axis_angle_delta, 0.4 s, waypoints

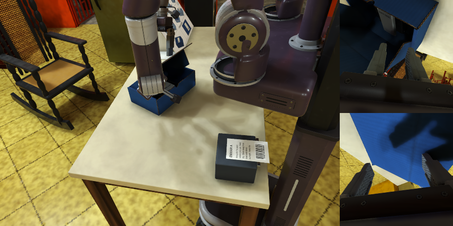R 430 18 203, -7 34 -94, -100 2 8, 94. L 380 143 137, 53 -60 -60, 35 80 -49, 38. Base. Camera -104 690 634, 46 -60 -66, -84 -53 -11

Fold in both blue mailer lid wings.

right position: -1.1 0.1 -1.6; rotation: -0.25 -0.97 0.04 0.2
left position: 0.3 5.2 0.8; rotation: 0.56 0.12 -0.82 18.6; gripper: 3.4
base: 0.0 0.0 0.0
